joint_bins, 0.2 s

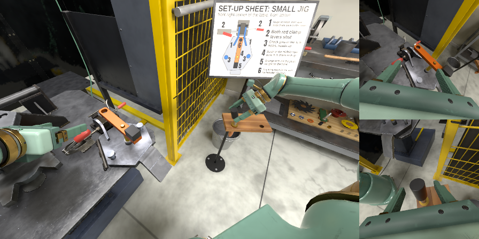R joints 95 77 -110 74 -56 71 -113, 491 -463 112, 26 62 -74, 92 -40 -2, 73. L joints 104 61 -97 134 -158 62 49, 527 160 269, 74 -36 -56, -44 -90 0, 90. Torso joints 273. Base. Head -24 46. Camera 167 -33 559, 64 -28 -72, -41 -91 0

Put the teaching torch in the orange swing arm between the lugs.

128 128 128 129 128 127 129 170 128 128 128 128 128 128 128 209 128 128 128 128 128 128
